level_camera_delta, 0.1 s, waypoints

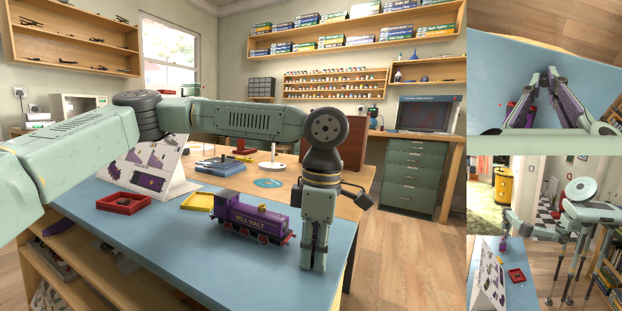R 157 273 392, 0 100 0, -36 0 -93, 13. Base. Camera 294, 0 20 98, 100 -2 0

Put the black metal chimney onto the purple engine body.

R497483504500487500487 B500500500
